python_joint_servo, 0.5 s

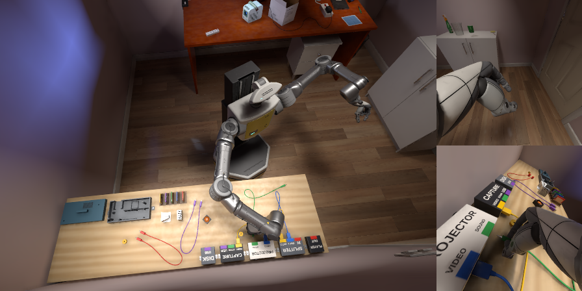R joints 88 61 -94 75 -100 102 -28, 651 -409 22, 17 -6 -98, -50 -86 -3, 0, tips 18 41 122, 19 62 123, 7 49 68, -11 47 60. L joints 133 126 -109 121 -113 82 -76, 470 541 242, 55 -15 -82, -26 -97 0, 16, tips 15 -28 134, 16 -74 136, 7 -47 80, -11 -43 71. Torso joints 455. Base. Camera 624 -586 1335, -40 21 -89, 52 85 -3
right.servo_j([1.540, 1.069, -1.640, 1.302, -1.750, 1.780, -0.483])
right.gripper.move(0.000)
right.move_thumb(0.018, 0.041, 0.122)
right.move_index(0.019, 0.062, 0.123)
right.move_middle(0.007, 0.049, 0.068)
right.move_ring(-0.011, 0.047, 0.060)
left.servo_j([2.326, 2.206, -1.902, 2.115, -1.972, 1.438, -1.330])
left.gripper.move(0.016)
left.move_thumb(0.015, -0.028, 0.134)
left.move_index(0.016, -0.074, 0.136)
left.move_middle(0.007, -0.047, 0.080)
left.move_ring(-0.011, -0.043, 0.071)
torso.move(0.455)
base.move(0.000, 0.000, 0.000)

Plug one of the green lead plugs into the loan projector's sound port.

right.servo_j([1.542, 1.032, -1.650, 1.228, -1.764, 1.789, -0.519])
right.move_thumb(0.018, 0.054, 0.116)
right.move_index(0.021, 0.050, 0.117)
right.move_middle(0.007, 0.049, 0.069)
right.move_ring(-0.011, 0.046, 0.061)
left.move_index(0.016, -0.072, 0.136)
left.move_ring(-0.011, -0.044, 0.071)
